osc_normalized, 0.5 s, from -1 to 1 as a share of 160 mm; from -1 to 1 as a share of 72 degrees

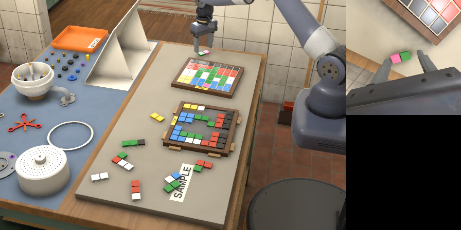R 585 -307 66, -1 1 -100, 66 75 0, 63. Base. Camera 261 1429 1035, 20 -77 -61, -97 -26 0

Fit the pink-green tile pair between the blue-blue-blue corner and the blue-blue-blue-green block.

[-0.001, -0.069, -0.042, -0.001, -0.002, -0.011, -0.15, 0.000, 0.000, 0.000]
